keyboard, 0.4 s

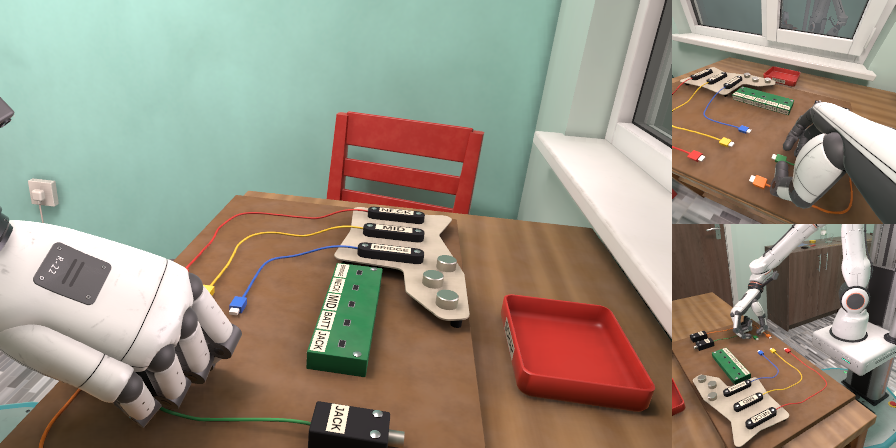R -140 323 412, 5 88 46, 99 2 -14, 11, tips 24 44 154, 25 89 156, 9 62 105, -14 57 94, -30 55 85. Base. Camera 1106, 2 40 92, 100 -6 0

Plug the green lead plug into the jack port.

> d1 f5 w1 x1
